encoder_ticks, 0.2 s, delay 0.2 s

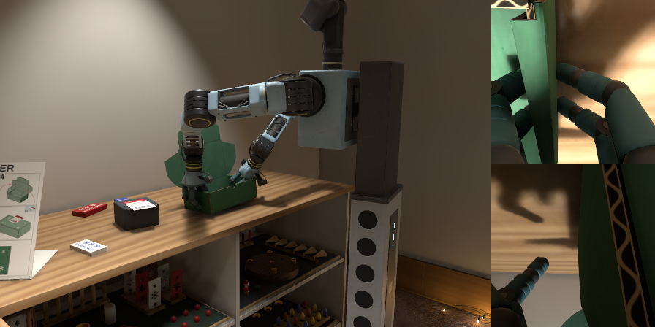R joints 85 30 -124 112 34 -74 28, 474 -138 810, 56 -18 -81, 25 97 -5, 112, tips 18 -92 115, 19 71 127, -19 44 131, -19 -34 132. L joints 85 23 -116 77 91 -61 -47, 514 120 791, 1 1 -100, 21 98 1, 5, tips 18 -9 126, 19 -30 131, -19 -32 132, -19 -11 125. Torso joints 707. Base. Camera -421 1332 1230, 50 -85 -18, -86 -51 0
3013,2385,638,3319,2438,1204,2363,112,18,-92,115,19,71,127,-19,44,131,-19,-34,132,3011,2309,724,2920,3079,1355,1512,5,18,-9,126,19,-30,131,-19,-32,132,-19,-11,125,707,0,0,2048

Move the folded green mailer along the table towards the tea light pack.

2981,2361,634,3275,2426,1208,2374,112,18,-92,115,19,84,120,-19,44,131,-19,-34,132,3010,2312,724,2919,3080,1353,1504,0,18,-17,120,19,-13,127,-19,-14,128,-19,-27,112,707,0,0,2048
